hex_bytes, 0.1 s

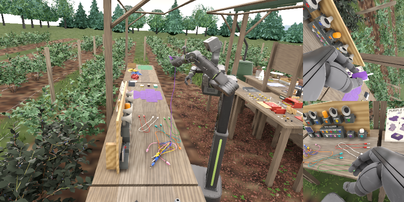R 447 559 2106, 16 66 -74, -98 17 -6, 21, tips 12 23 105, 18 56 105, 3 57 105, -10 57 102, -23 58 92. L 158 209 1451, -36 -12 93, 64 -75 16, 2, tips 14 -28 104, 14 -48 106, 5 -38 52, -8 -37 47, -18 -35 43. Base. Camera 1739, 2 35 94, 100 -5 0

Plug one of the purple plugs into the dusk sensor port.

800800800800800800BCA80080080080080080080080080080080080080080080082C8E17B0800800800FFF800800800800800800800800800800800800800800800800800800
